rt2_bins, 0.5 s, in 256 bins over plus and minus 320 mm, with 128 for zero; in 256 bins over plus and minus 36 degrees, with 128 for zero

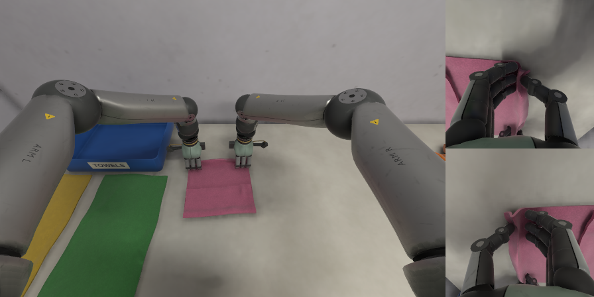R 634 -82 20, 4 1 -100, -100 -7 -5, 16, tips 0 -18 145, 23 17 146, 0 16 146, -23 17 146. L 624 123 19, 4 0 -100, 100 6 4, 5, tips 0 10 141, 23 -13 145, 0 -13 145, -23 -12 145. Base. Head 0 48. Camera 134 0 664, 67 0 -74, 0 -100 0

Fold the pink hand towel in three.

0 126 128 128 128 128 128 255 128 130 128 128 125 128 128 126 128 128 125 128 126 128 128 128 128 128 255 128 126 128 128 129 128 128 129 128 128 129 128 128 128 128 128 128
